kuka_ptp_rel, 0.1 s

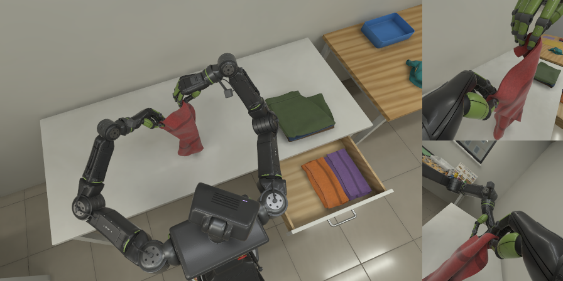R joints 92 26 -37 73 108 -88 -27, 501 -68 1247, 7 41 -91, 10 90 42, 0, tips 14 50 120, 23 57 126, 3 57 125, -13 51 121, -28 53 109. L joints 85 36 -56 88 105 -68 30, 508 35 1138, -32 -59 -75, -83 55 -8, 0, tips 18 -47 121, 23 -57 125, 5 -54 123, -12 -53 121, -28 -54 109. Torso joints 375. Base. Camera -52 37 2066, 40 -15 -90, -40 -92 -2

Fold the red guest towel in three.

R: PTP_REL {A1 -0.17, A2 0.79, A3 -0.36, A4 1.48, A5 -1.82, A6 1.60, A7 2.11}
L: PTP_REL {A1 1.11, A2 0.09, A3 -0.44, A4 0.14, A5 -1.76, A6 -0.01, A7 0.41}
